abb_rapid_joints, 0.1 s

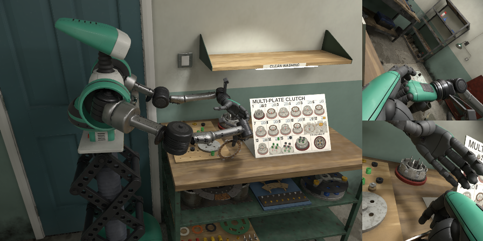R joints 75 35 -82 62 124 -49 -44, 598 -84 100, -11 33 -94, 57 79 21, 11, tips 15 28 124, 15 65 125, 6 44 74, -10 40 66, -21 39 59. L joints 56 5 -20 48 98 -76 14, 584 -38 229, -54 -84 -8, -84 52 14, 96, tips 15 34 109, 21 -127 110, 4 -127 111, -12 -128 107, -29 -121 88. Torso joints 315. Base. Camera 143 -1204 801, 15 88 -44, 99 -17 0
T_ROB_R: MoveAbsJ [75.4,34.6,-81.9,62.2,123.9,-49.0,-43.9], vmax, fine, tool0;
T_ROB_R: g_MoveTo 11.5;
T_ROB_R: Set_thumb [14.6,28.0,124.1];
T_ROB_R: Set_index [15.5,65.3,125.5];
T_ROB_R: Set_middle [6.5,43.7,74.0];
T_ROB_R: Set_ring [-9.9,40.5,65.9];
T_ROB_R: Set_little [-21.0,38.9,59.4];
T_ROB_L: MoveAbsJ [55.6,5.0,-19.7,47.9,97.8,-75.9,13.7], vmax, fine, tool0;
T_ROB_L: g_MoveTo 96.0;
T_ROB_L: Set_thumb [14.7,34.1,108.7];
T_ROB_L: Set_index [21.3,-126.7,109.8];
T_ROB_L: Set_middle [3.8,-126.9,111.2];
T_ROB_L: Set_ring [-12.4,-128.0,107.1];
T_ROB_L: Set_little [-29.4,-121.2,88.0];
Set_torso [314.9];
Set_base [0.0,0.0,0.0];

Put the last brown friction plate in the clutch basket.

T_ROB_R: MoveAbsJ [77.8,33.4,-83.7,62.2,120.4,-51.8,-45.4], vmax, fine, tool0;
T_ROB_R: g_MoveTo 11.8;
T_ROB_R: Set_thumb [14.1,27.3,124.0];
T_ROB_R: Set_index [15.9,65.1,125.3];
T_ROB_R: Set_middle [5.7,43.9,74.1];
T_ROB_R: Set_ring [-9.9,40.5,65.3];
T_ROB_R: Set_little [-20.7,39.0,59.6];
T_ROB_L: Set_thumb [14.8,34.0,108.9];
T_ROB_L: Set_index [21.3,-127.4,109.4];
T_ROB_L: Set_middle [3.9,-126.5,111.3];
T_ROB_L: Set_ring [-12.3,-127.5,107.3];
T_ROB_L: Set_little [-29.7,-122.9,86.8];
